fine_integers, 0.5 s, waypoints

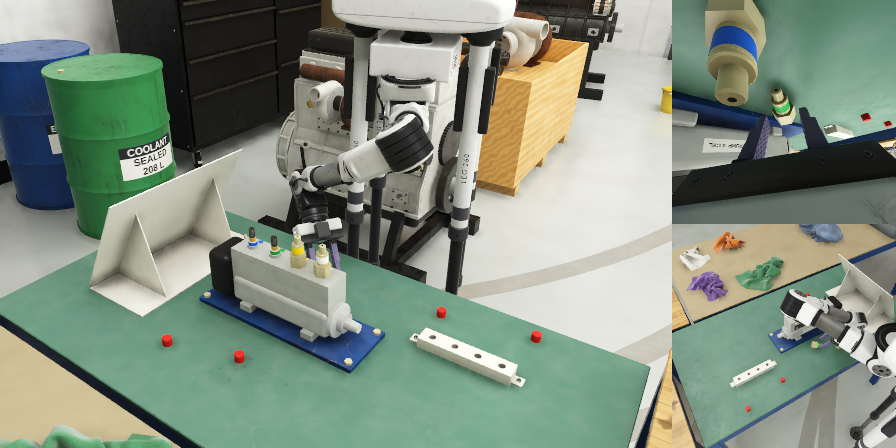R 535 -108 49, 48 40 -78, -64 77 -1, 42. Base. Camera 1612 250 809, -83 -26 -48, -30 95 1
53487,-10827,4928,-8474,23394,2891,4210,0,0,0

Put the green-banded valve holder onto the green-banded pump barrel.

54131,-10559,2142,-8477,23512,2950,4209,0,0,0
